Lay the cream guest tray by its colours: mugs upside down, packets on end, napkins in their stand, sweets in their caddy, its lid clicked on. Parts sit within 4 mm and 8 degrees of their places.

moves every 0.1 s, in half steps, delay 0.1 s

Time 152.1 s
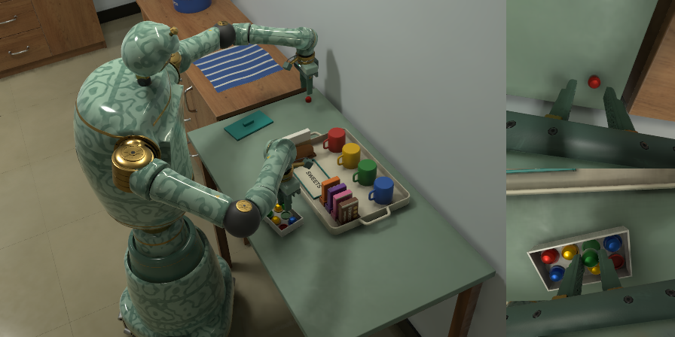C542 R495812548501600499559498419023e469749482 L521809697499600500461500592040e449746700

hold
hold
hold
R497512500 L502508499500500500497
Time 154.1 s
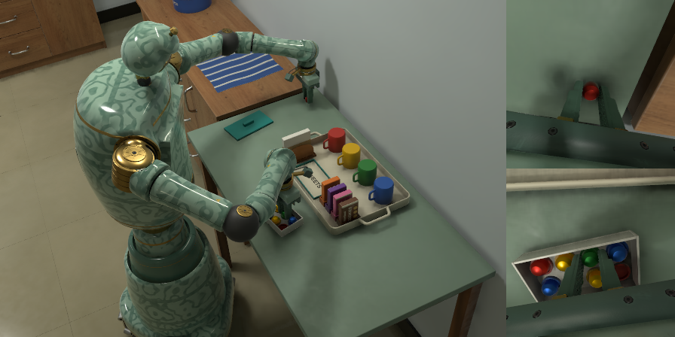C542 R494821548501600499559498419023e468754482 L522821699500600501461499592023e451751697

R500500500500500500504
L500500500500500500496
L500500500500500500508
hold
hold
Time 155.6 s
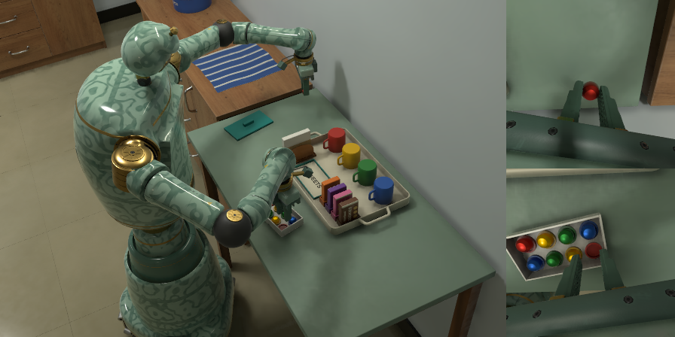C542 R493810534501600499559499419027e464747472 L519799680501600501489499599023e449744701

R494500381 L477468382498550501500
R494504381 L477474379498548501500
R495510385 L476480378498546501500
R494514393 L477484379498544501500
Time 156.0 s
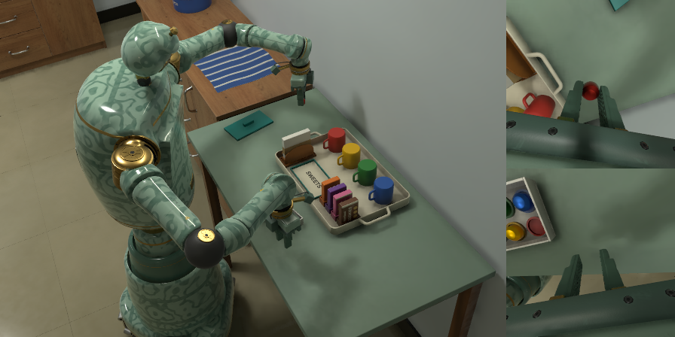C542 R492811508501600499559499419027e449743455 L514793654501600501525499597023e454743697

R496516419 L476486378498542501500
R498516449 L477490379500540500500
R499510477 L475494381500540500500
L476496378498542501500
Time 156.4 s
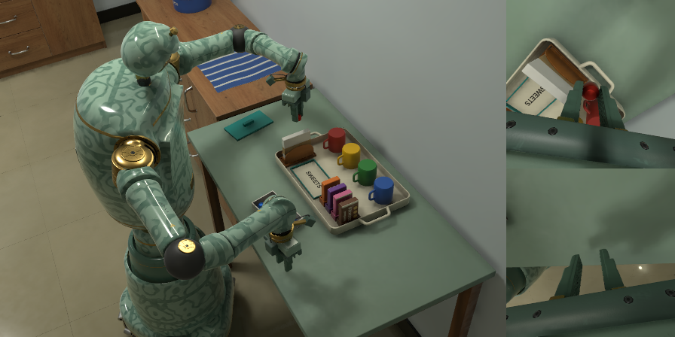C542 R491814493500600499559499419027e438742448 L509791628500600501554499584023e465743687

L477498379498542501500
L477502379500540500500
L477504379499540498500
L477508379499542498500
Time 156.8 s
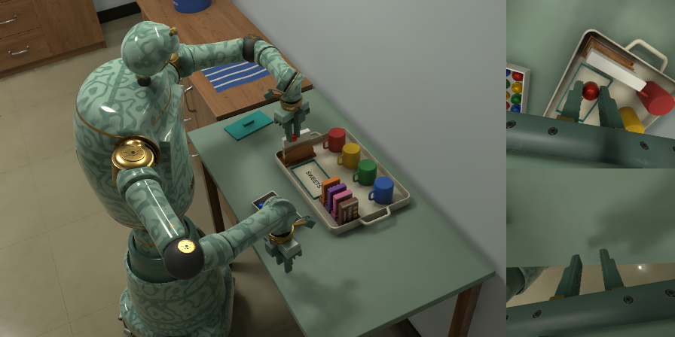C542 R491814493500600499559499419027e438742448 L505791602500600501577499564023e476743670

L475510381497542500500e525522398
L475514381497544500500e517528392
L475518381499546498500e509528391
L477524382499548498500e500530388
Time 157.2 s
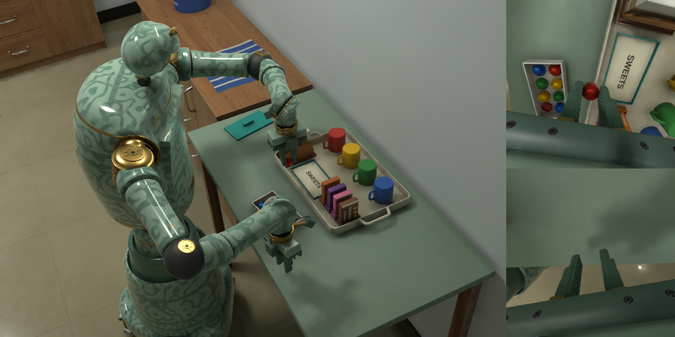C542 R491814493500600499559499419027e438742448 L500793576500600501594500535023e482747648

L478530384499548498500e489534387
L478536387499548498500e478536389
L479548394499544498500e466540394
L481558405497538500500
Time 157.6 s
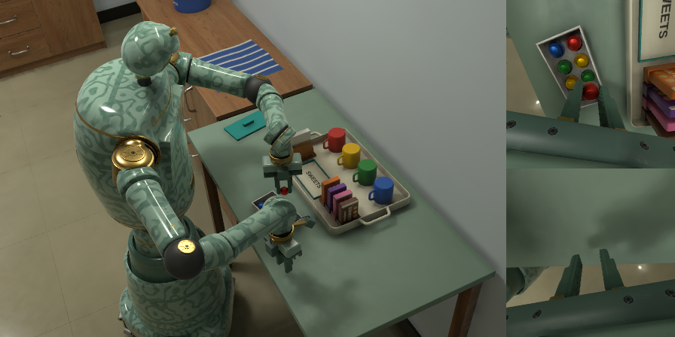C542 R491814493500600499559499419027e438742448 L495801551500600501600500500023e480753623

L488558431497526500500
L493550461499512498500
L498530486499504498500
hold
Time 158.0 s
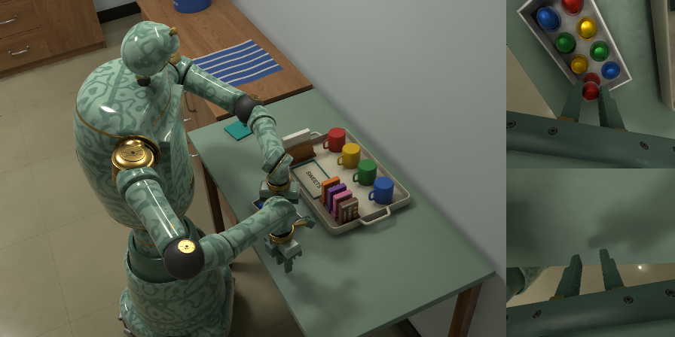C542 R491814493500600499559499419027e438742448 L492812538500600501599500484023e472760607

L501500502
hold
L501500502
L501510502500498500500
L501520502500496500500
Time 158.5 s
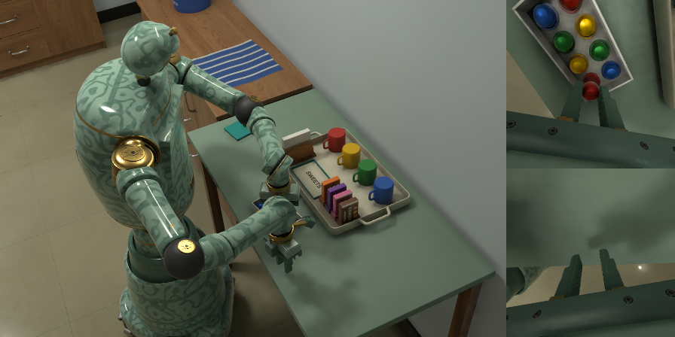C542 R491814493500600499559499419027e438742448 L493813538500600501599500484023e472761606

L500520500500496500500
L500516500
L499512498
L499508496
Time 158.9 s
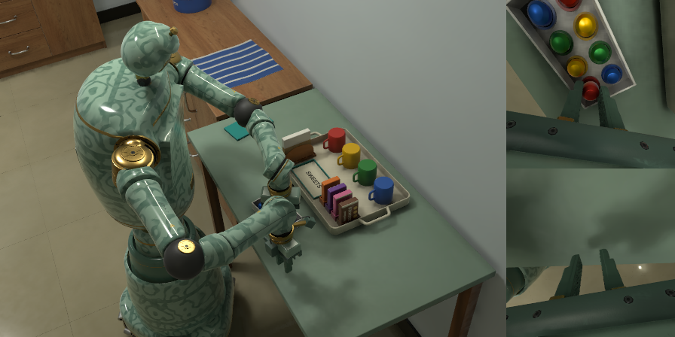C542 R491814493500600499559499419027e438742448 L493817538500600501599500486023e471763606

L499510496
L499512498
L500512500
L500510500
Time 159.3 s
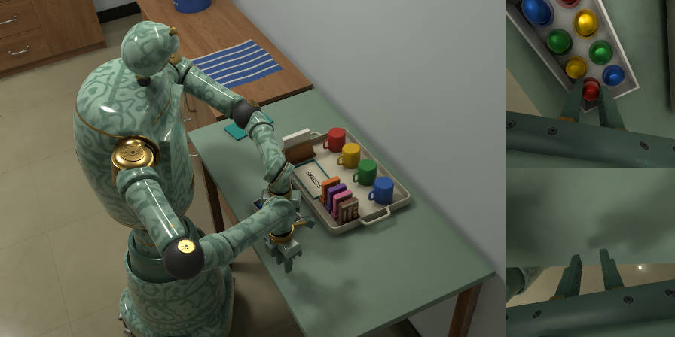C542 R491814493500600499559499419027e438742448 L493819537500600501599500486023e470764605

L498506501
L498506501500500500510
L498506501500500500504
hold
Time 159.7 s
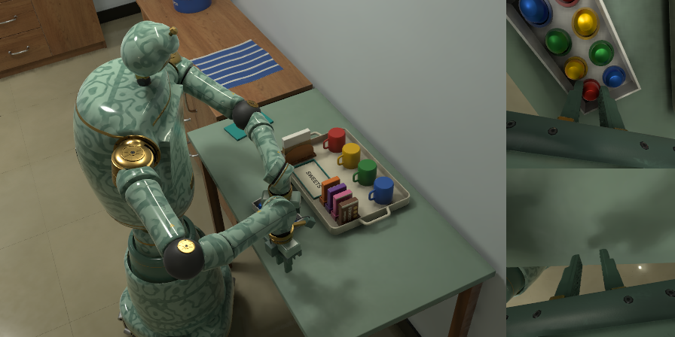C542 R491814493500600499559499419027e438742448 L493820537500600501599500486027e469764605

hold
hold
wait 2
L501498504
L501496507
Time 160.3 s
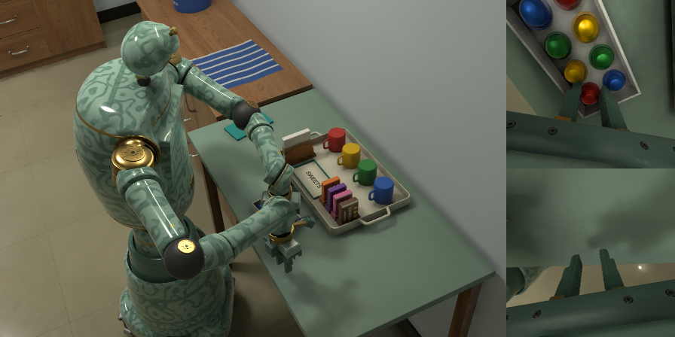C542 R491814493500600499559499419027e438742448 L493821537500600501599500486027e469765605

L501490504
L498482501
L500476503
L501472507
